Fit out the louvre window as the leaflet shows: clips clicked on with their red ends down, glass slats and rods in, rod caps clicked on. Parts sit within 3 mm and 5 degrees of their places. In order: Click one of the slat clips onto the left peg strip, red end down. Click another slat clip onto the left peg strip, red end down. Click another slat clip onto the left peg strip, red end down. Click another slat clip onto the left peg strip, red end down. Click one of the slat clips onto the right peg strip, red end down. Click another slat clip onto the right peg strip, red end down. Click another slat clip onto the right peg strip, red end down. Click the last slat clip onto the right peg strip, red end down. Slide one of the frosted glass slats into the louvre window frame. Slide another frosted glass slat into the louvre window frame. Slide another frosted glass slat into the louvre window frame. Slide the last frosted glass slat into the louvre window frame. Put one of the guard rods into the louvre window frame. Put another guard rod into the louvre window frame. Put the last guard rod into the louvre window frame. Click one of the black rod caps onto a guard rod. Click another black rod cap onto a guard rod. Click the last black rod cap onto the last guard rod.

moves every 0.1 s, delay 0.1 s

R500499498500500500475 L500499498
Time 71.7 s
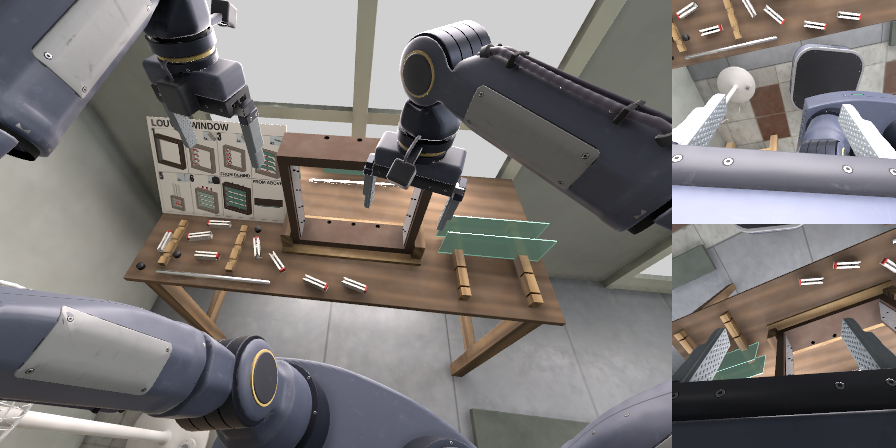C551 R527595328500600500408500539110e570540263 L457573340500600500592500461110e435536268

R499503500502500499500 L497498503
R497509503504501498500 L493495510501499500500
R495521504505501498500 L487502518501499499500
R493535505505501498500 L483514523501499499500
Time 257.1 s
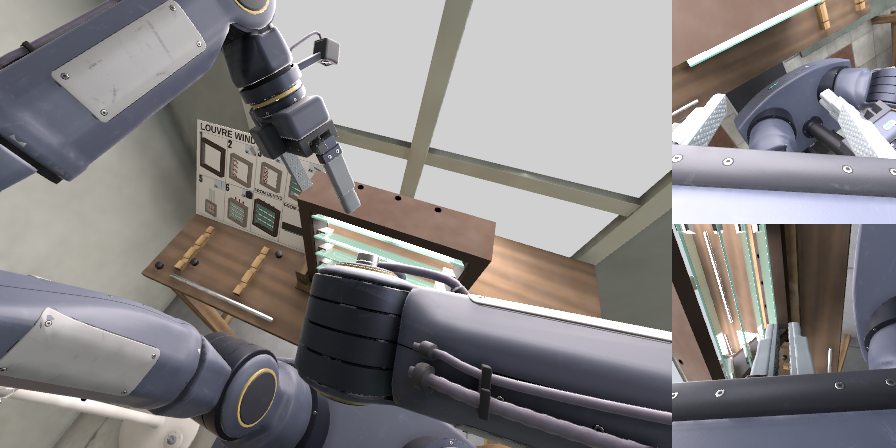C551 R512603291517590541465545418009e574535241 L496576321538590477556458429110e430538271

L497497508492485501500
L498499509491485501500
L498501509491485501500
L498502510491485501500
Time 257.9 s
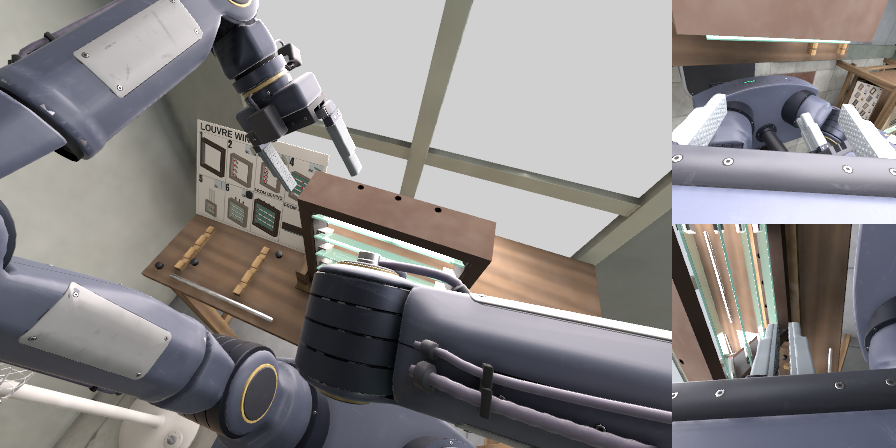C551 R513602291518590541465544418009e574535241 L494577330546584472581448475110e433537276

R519483523497501497500 L499505510490485502500
R525485533498501497500 L499505510490486502500
R529489539498501497500 L500505510490486502500
R530491541499501497521 L500505509490485502500
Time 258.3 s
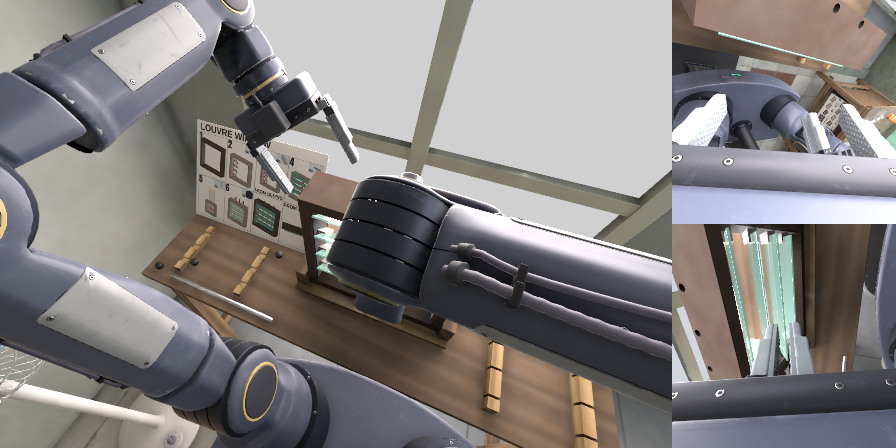C551 R522596303522590537465543416009e576536242 L493580335550581470585448502110e434537280

R530493542500502497500 L499505508490486502500
R531495543500502498500 L499506508490486502500
R532497542 L499506509490486502500
R531500541501501500500 L500505508490486501500
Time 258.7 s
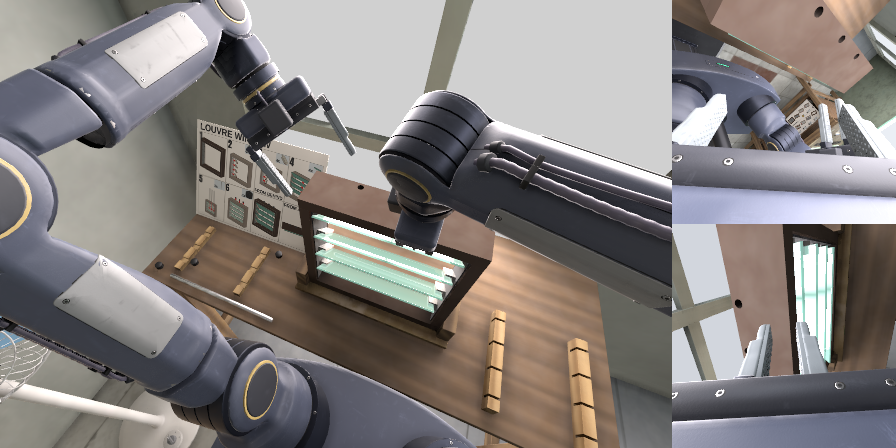C551 R535593322525590535465542416029e578537248 L493582339554578469584453529110e435537283

R531503540502501502500 L500505508490486501500
R531507541502501504500 L499505508489485502500
R529511538501501506500 L499505508490486502500
R528515535501501506500e514511518 L499505508490486502500
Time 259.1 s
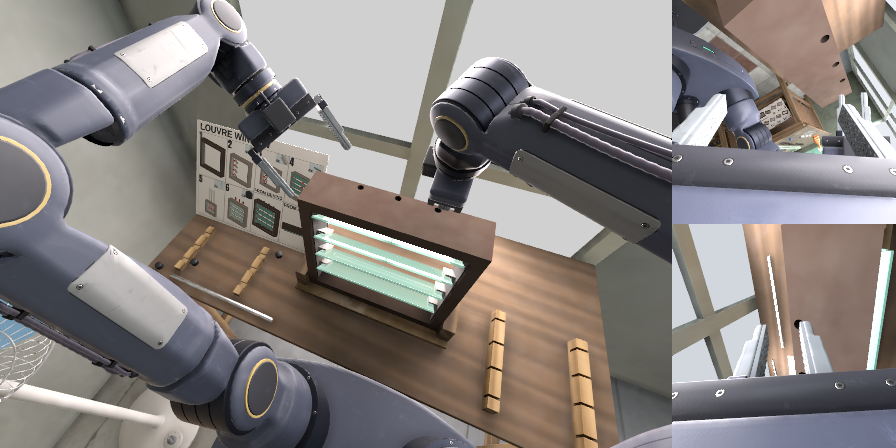C551 R549596341522591535462541417030e581540255 L493585343559574469575462553110e435538286

R526522533501500507500e516513518 L500506508489486502500
R525528531500499507500e515515519 L500506508489486501500
R524532528499499506500 L500506509489486501500
R522536526498499506500 L500505509489487502500
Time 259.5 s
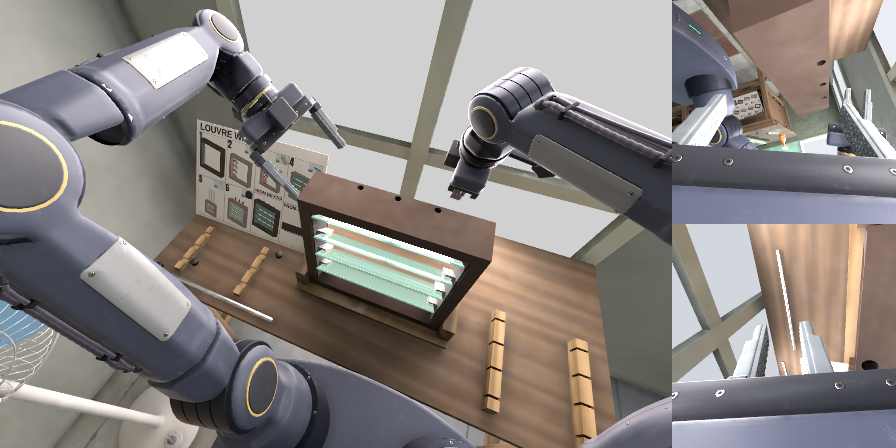C551 R561607355513593535458537417030e587546263 L492588347564571470562475574110e436538289

R520540525497499505500 L499506509489487502500
R519542523495498504500 L499506510489486501500
R517542520494498503500 L500507510489486501500
R517544519494498502500 L500507510489487502500
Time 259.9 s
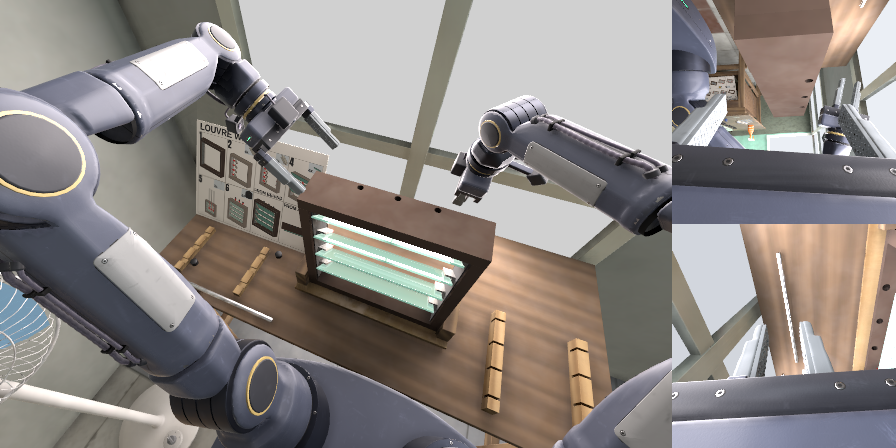C551 R568622365506595530457529414030e592555275 L492590351568568471548488587110e437539292

R516547519494498502500 L500507511489487501500
R515547518493498501500 L499507512488487501500
R514547516492498501500 L499507512488486501500
R512547515493498501500e499541529 L500508512488487501500
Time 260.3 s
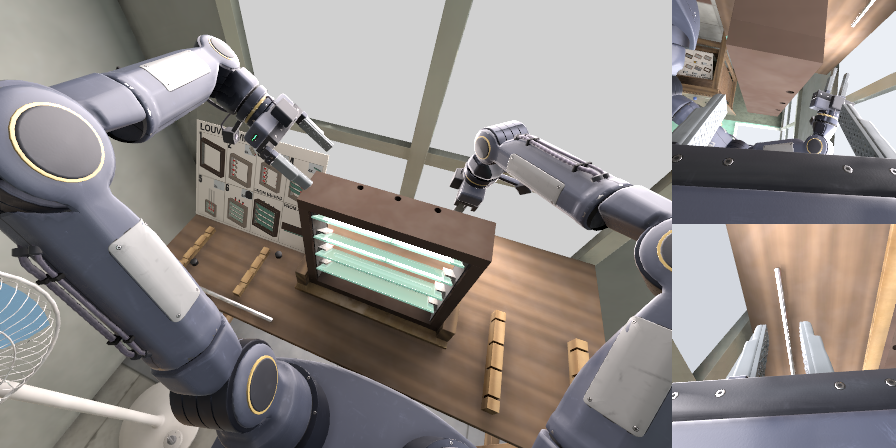C551 R576643374502598519459519411030e594569288 L492594357572564474530505595110e437540296

R513549513493498500500e497544528 L500508512488487501500
R511547512493498500500 L500507512488487501500
R508541509494498500500 L500507512488487501500
R506536506494499500500 L500508512488488501500
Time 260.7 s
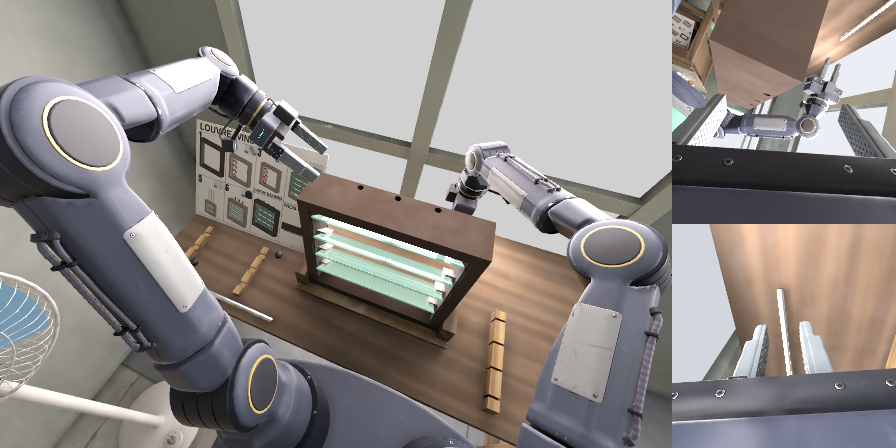C551 R581666381500600506462506408030e592587300 L492598363577560477508526596110e438541301

R504529503496499500500 L501508511487488501500
R502522501497500500500 L502508510487488500500
R502511500 L503507508488489500500
R500503499500500500500 L503505507489490500500
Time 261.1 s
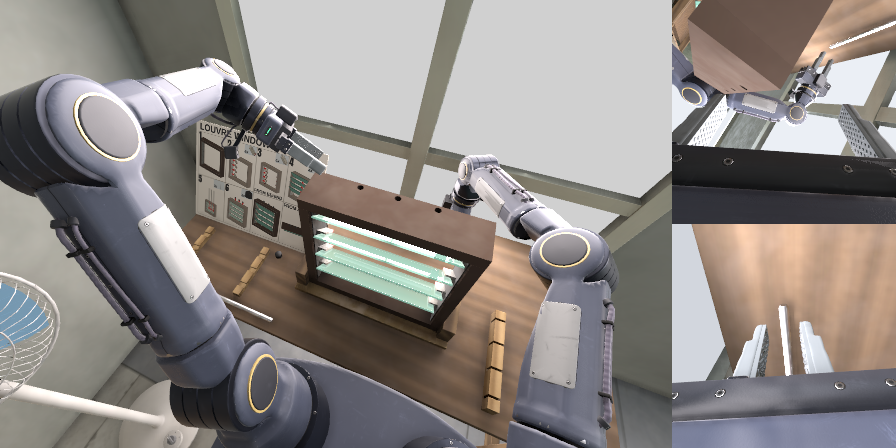C551 R583678382500600499463499407030e588599306 L492602369580557480490545589110e439543305

L503504504491492500500
L503503501493494500500
L502501499496496500500
hold
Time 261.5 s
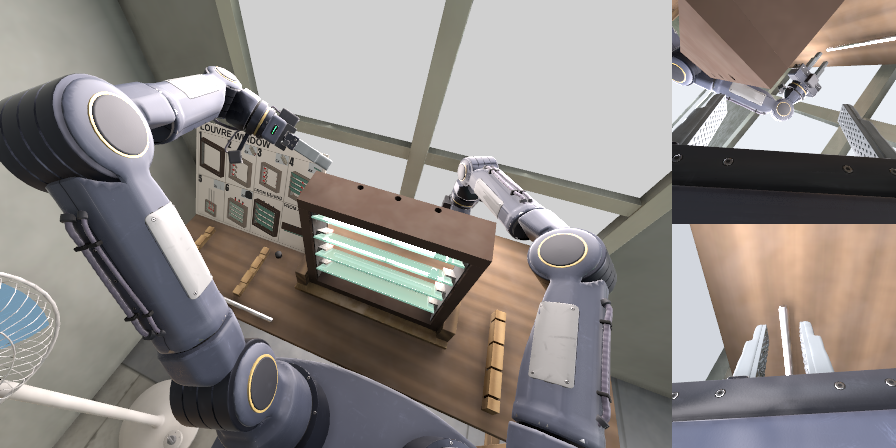C551 R583679382500600500463500407030e588600306 L493604371582554482481556581110e439544308

L501499499500500500500
hold
hold
hold
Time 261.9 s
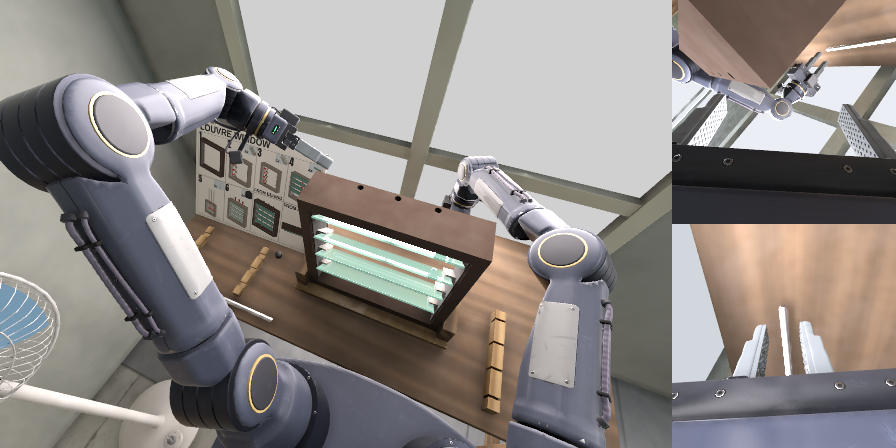C551 R583679382500600500463500407030e588600306 L494604371582554482480557580110e440544308

L500499498
R501499498
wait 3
R501507499
R502515499
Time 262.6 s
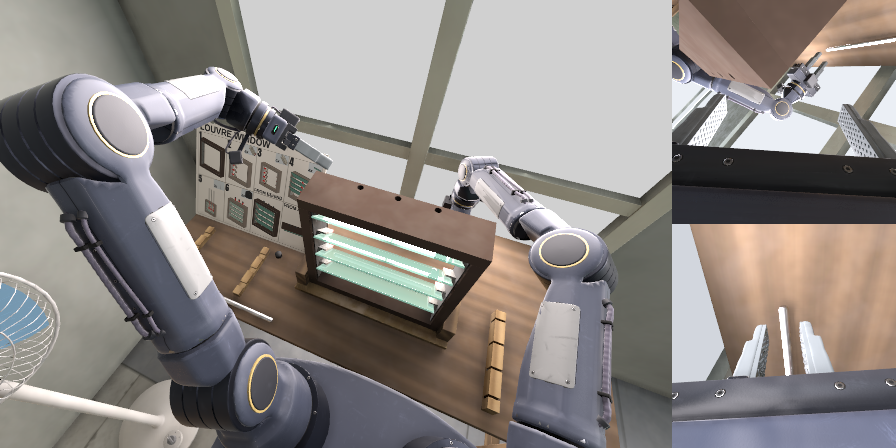C551 R583679382500600500463500407030e588600306 L494604371582554482480557580110e439544308

R501520499
R500520499
R500516499
R501510499
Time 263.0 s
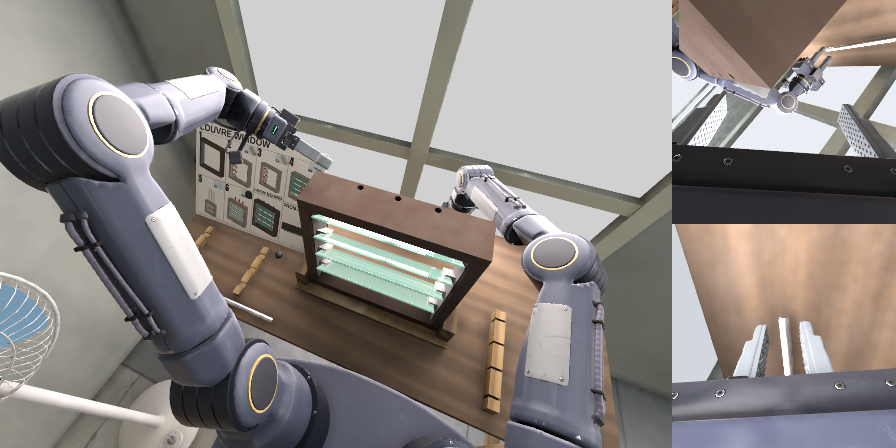C551 R583687382500600500463500407030e588605307 L494604371582554482480557580110e439544308

R501504499
hold
hold
R499499499500500500480
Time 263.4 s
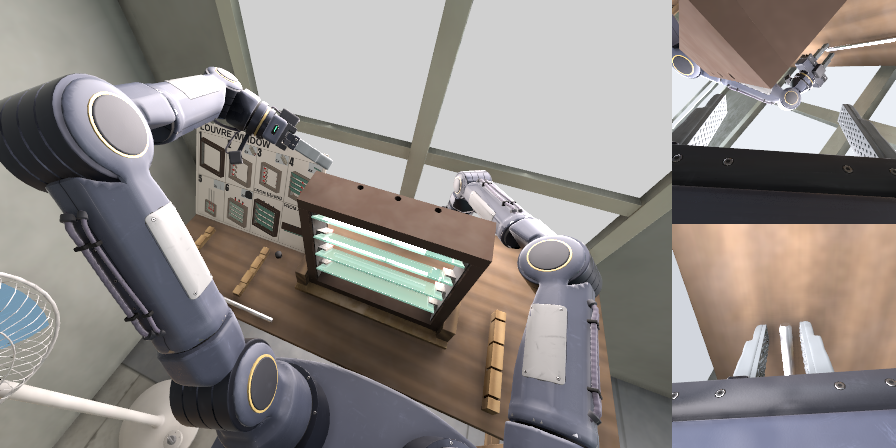C551 R584690382500600500463500407030e588607307 L494604371582554482480557580110e439544308

hold
R500499498
hold
hold
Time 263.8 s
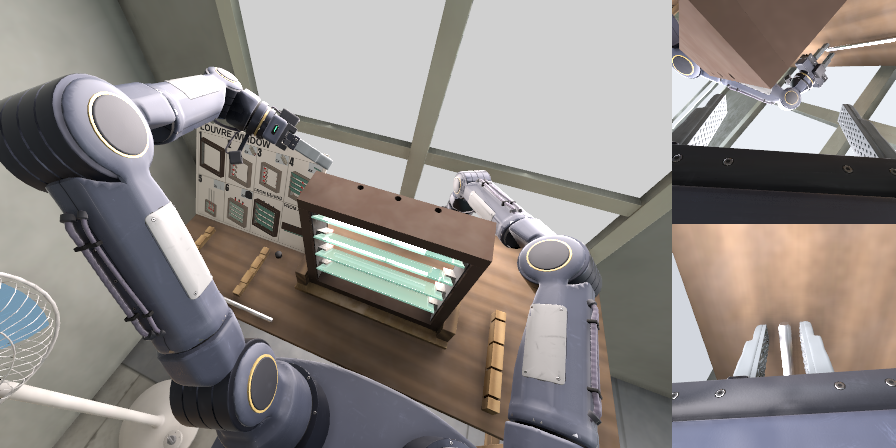C551 R583690382500600500463500407026e588606307 L494604371582554482480557580110e440544308

R500499499
hold
hold
R500494499
R500486499501500500500
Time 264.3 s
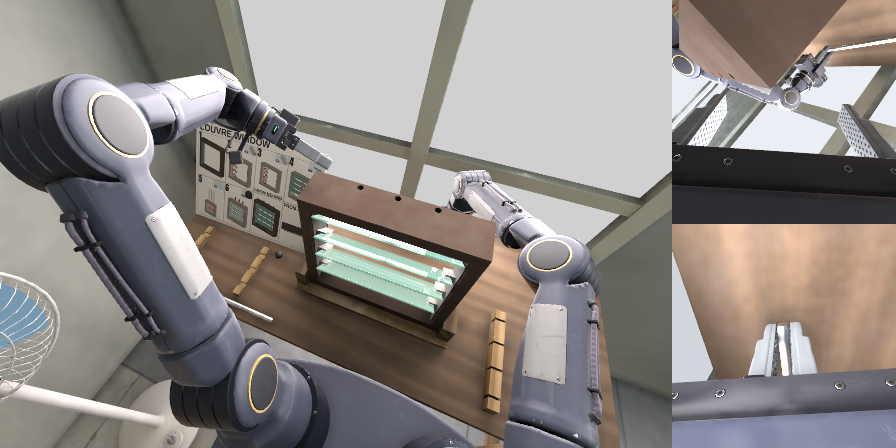C551 R583690382500600500463500407011e588606307 L494604371582554482480557580110e439544308

R500472499502500499500
R501459499502499498500
R501451499503498496500e502471492
R500449498503498494500e500470491
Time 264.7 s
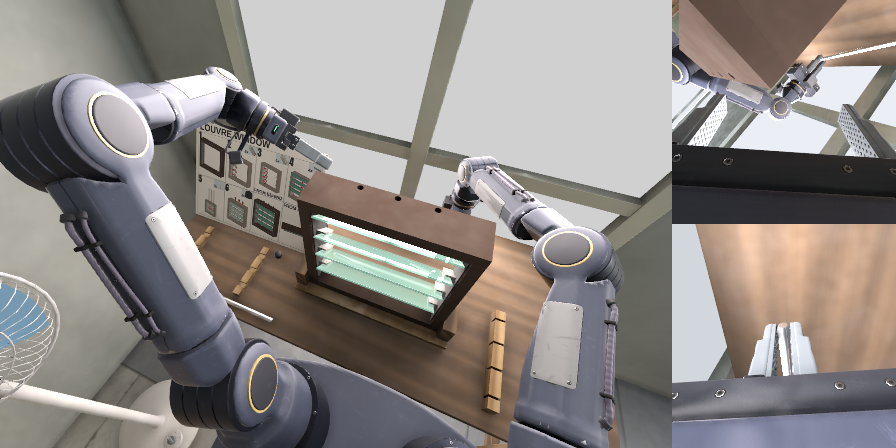C551 R584676382503600502464503407012e588598305 L494604371582554482480557580110e439544308

R500446499504497492500
R500448499503496489500
R501453499502496485500
R500457499502496483494
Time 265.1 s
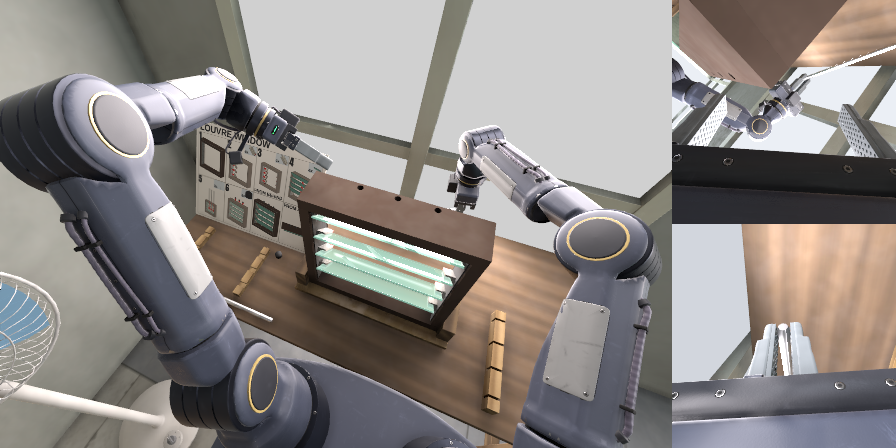C551 R584653382517598508470513405012e587584301 L494604371582554482480557580110e439544308

R501462499502495483494
R501464499501494483494
R501467499501494483500
R501469499501493483500
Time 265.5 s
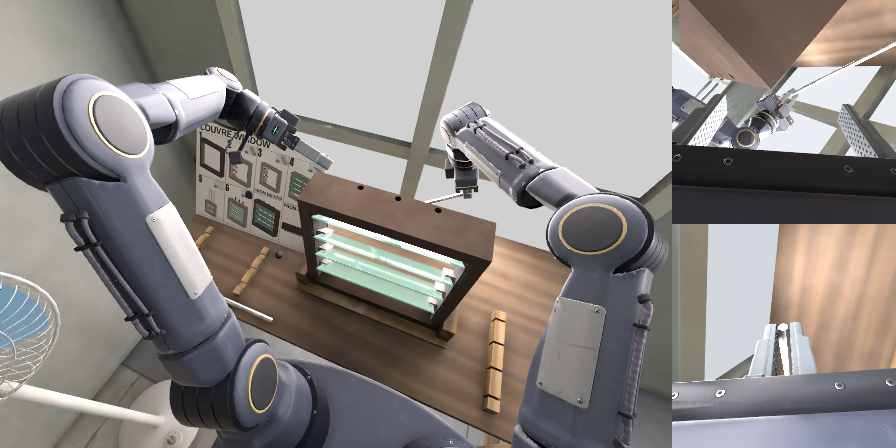C551 R584637382541590512483521404011e578574299 L494604371582554482480557580110e440544308

R501472499501492484500
R500473498501492484500
R500475498501492485500
R499475500501492486500e492492496
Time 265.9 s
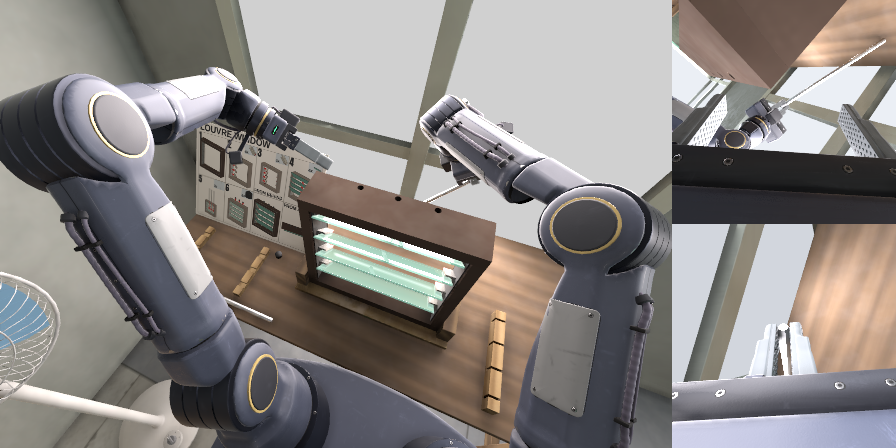C551 R584625382561577519500525403011e571567297 L494604371582554482480557580110e440544308

R491466503499495488500
R483457505497498491500
R481452506498499493500
R484451504499499493500
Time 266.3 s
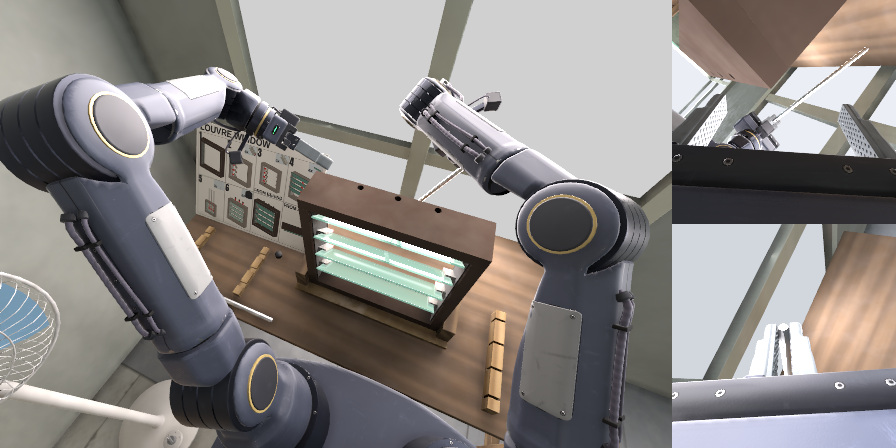C551 R579609384571567522510521403011e564565297 L494604371582554482480557580110e440544308

R489450497499497494500
R492448491500495496500
R494448486501494496500
R494449484501493496500
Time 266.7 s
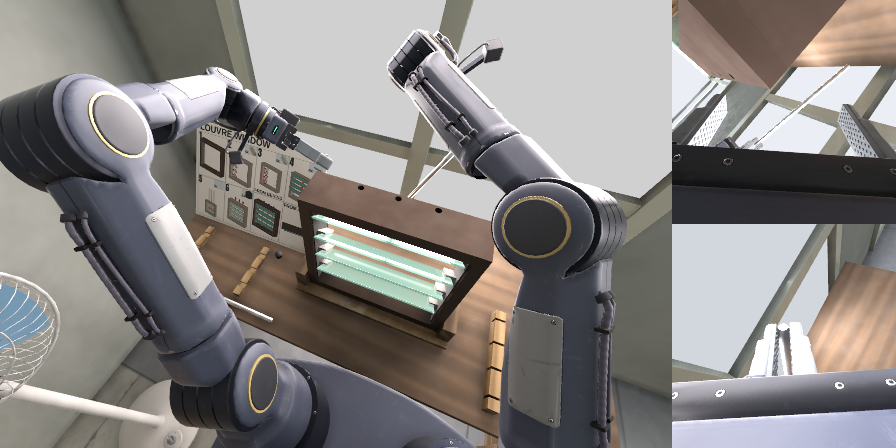C551 R574587383575561525517518403011e555562295 L494604371582554482480557580110e440544308

R493451483500492495500
R493451482500492495500e502482481
R491451482501492495500e502484482
R491452482501491495500e499485481
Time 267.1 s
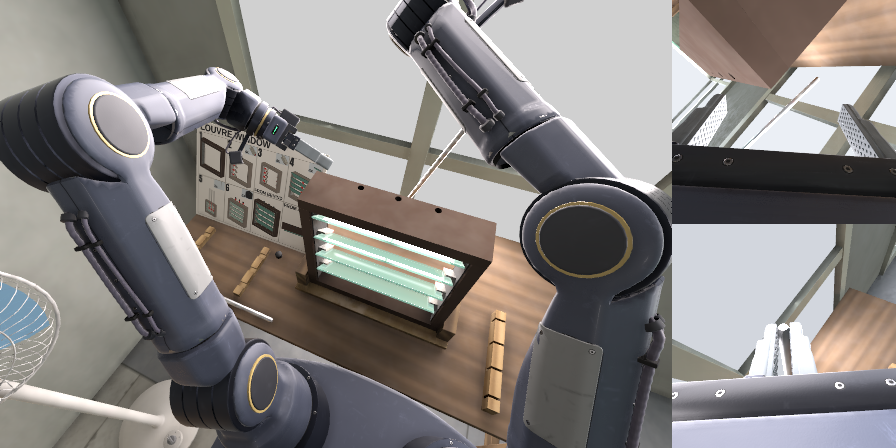C551 R571568377576556533529517406011e555553287 L494604371582554482481557580110e440544308

R489451482500490494500e496486481
R488451482500490494500
R486454482500490495500
R485455480501489494500
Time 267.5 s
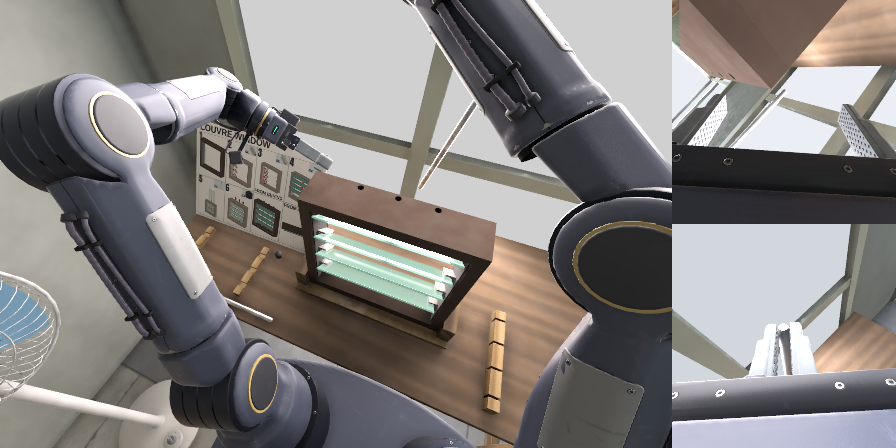C551 R565544369575549545545513412011e554547278 L494604371582554482481557580110e440544308

R483456476501488494500
R481458471500488494500
R480463467500488494500
R481469465501488494500
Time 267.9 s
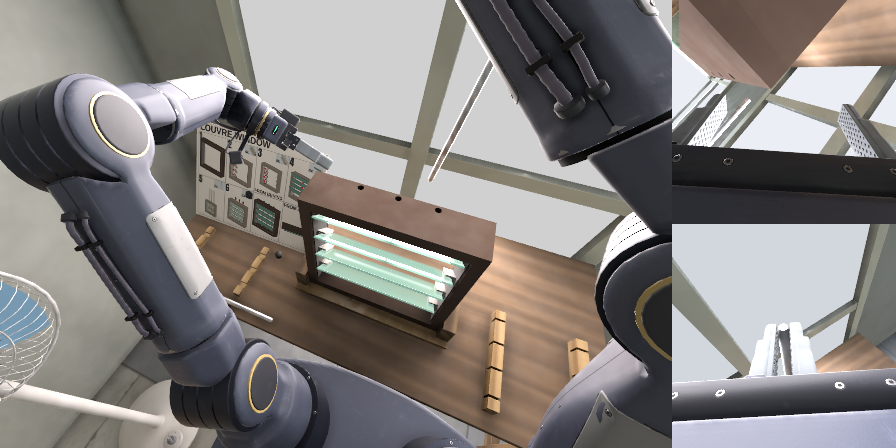C551 R557526358569542558561508421011e553541268 L494604371582554482481557580110e440544308

R481475462501488494500
R482483463500489495500
R486494471500491496500
R491504481500494497500
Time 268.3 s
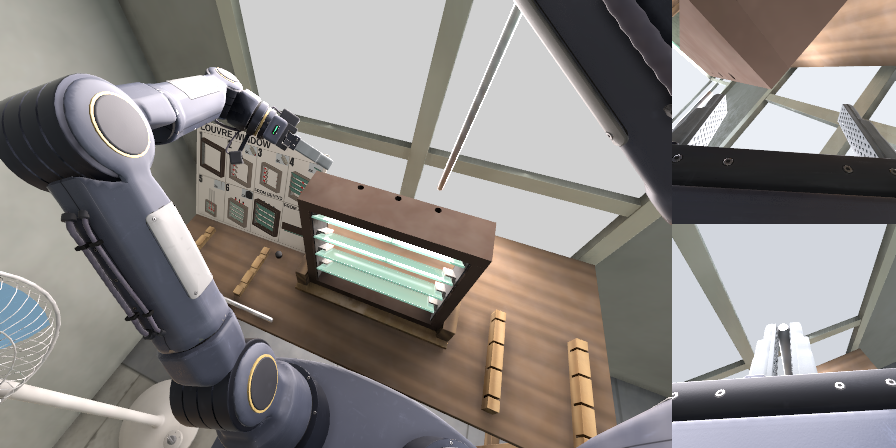C551 R548516343562536570575502433011e558535254 L494604371582554482481557580110e440544309

R496510489500496498500
R499511494500497499500
R500508496
hold
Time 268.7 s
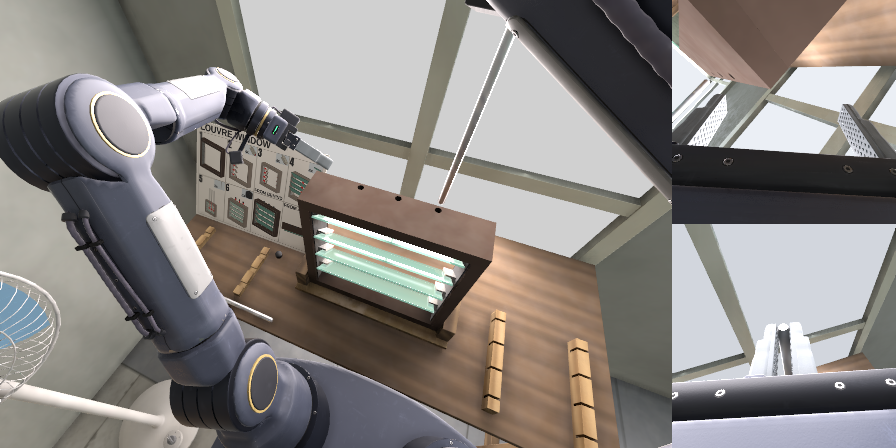C551 R546521339558534574579500438011e563534247 L494604371582554482480557580110e440544309

hold
hold
R501502498
R501505498
R501506498
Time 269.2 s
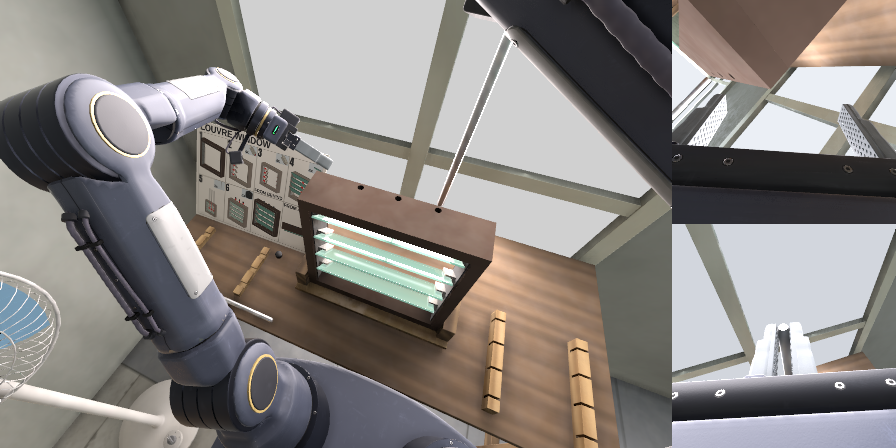C551 R546521339558534574578500438011e563534246 L494604371582554482480557580110e440544308

R501505498
R501505498
R501505498
R501506498
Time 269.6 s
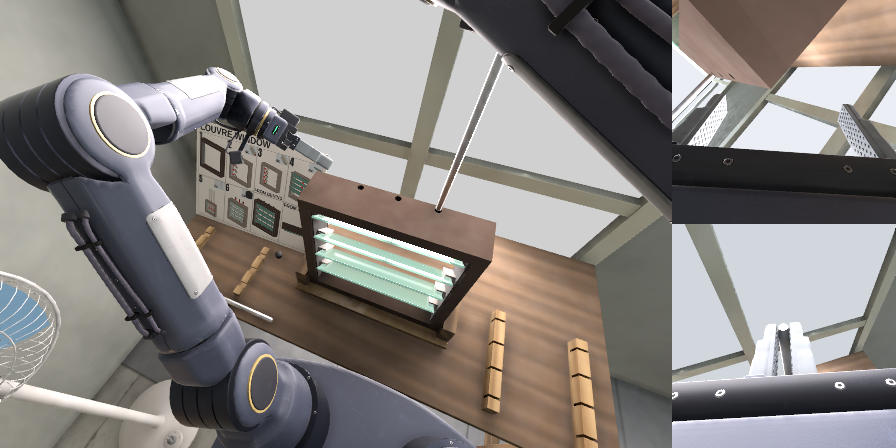C551 R546524339558534574578500438011e564534245 L494604371582554482480557580110e440544308

R500506498
R500503498500500500500
hold
hold
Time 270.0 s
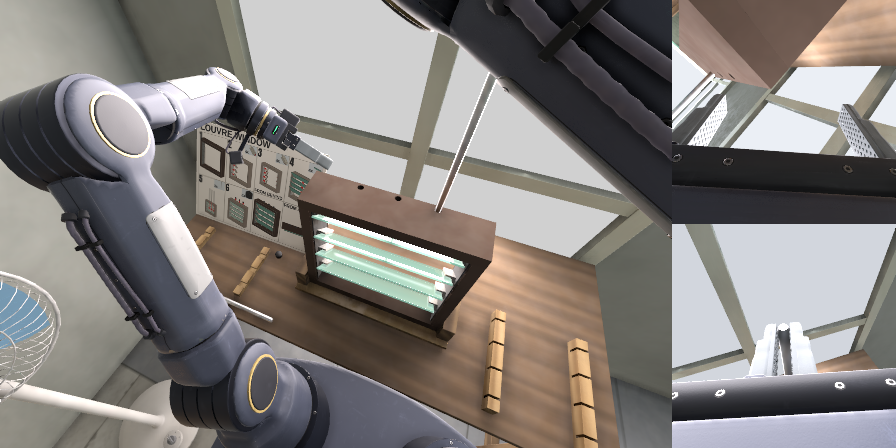C551 R546527339558534574578500438011e565534245 L494604371582554482480557580110e440544308

R501512499
R501527499
R501539498
R500547498
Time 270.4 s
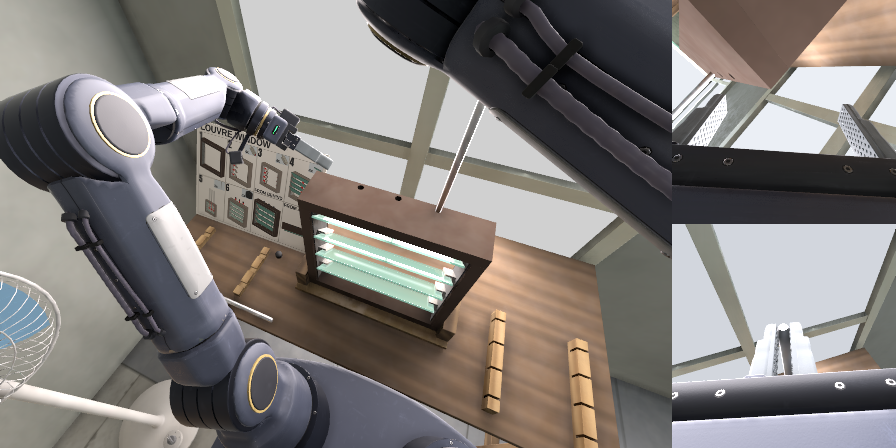C551 R546533339558534574578500438011e566534244 L494604371582554482480557580110e440544308

R501553498
R501553498
R500554498e503501506
R500553498
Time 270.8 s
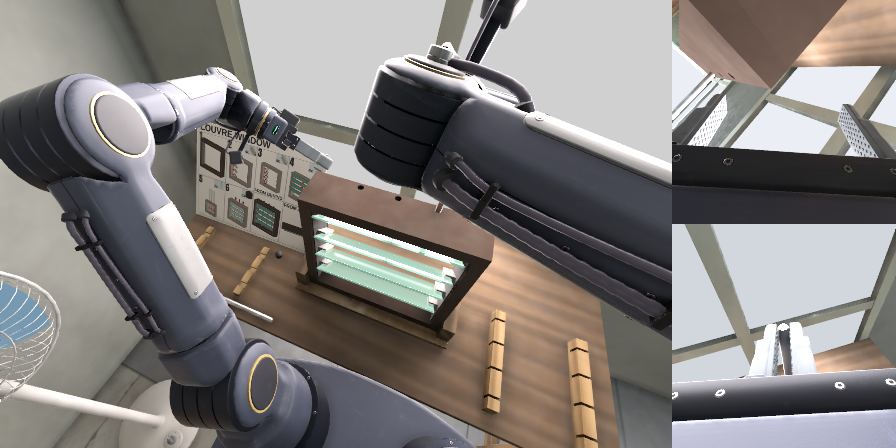C551 R546555339558534574579500438011e569534241 L494604371582554482480557580110e440544309

R501554498
R500553498
R500550498
R501546498
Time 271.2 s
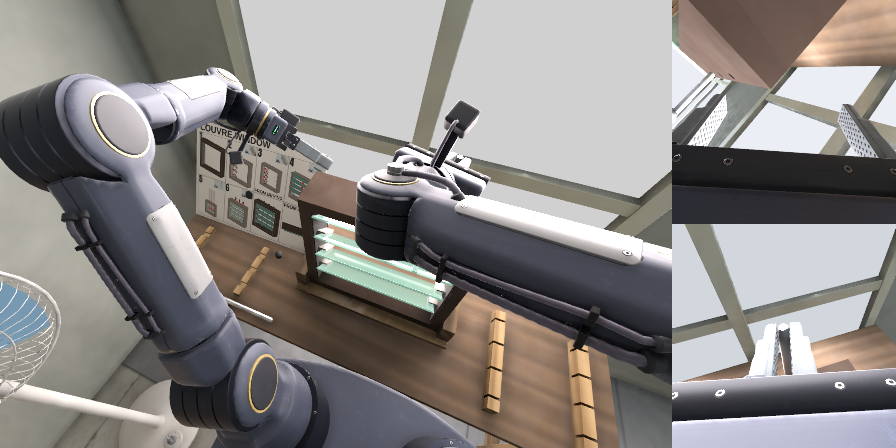C551 R546579339558534574579500438011e568535246 L494604371582554482480557580110e440544309

R501537498
R500527499
R500517499
R501508498
